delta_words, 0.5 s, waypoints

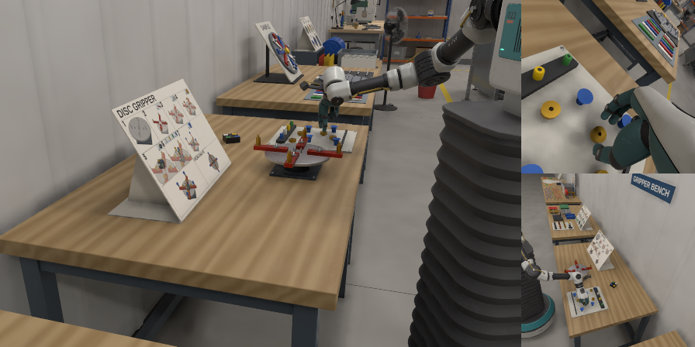R 242 463 1682, 0 100 0, 4 0 100, 37, tips 15 21 125, 24 72 126, 7 73 125, -10 40 66, -21 39 60. Base. Camera 1327, 0 36 93, 100 -1 0

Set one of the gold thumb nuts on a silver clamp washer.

R down 19 ccw 1 open 1t500500500i500501500m500501500r500500499l501500500 B500500500
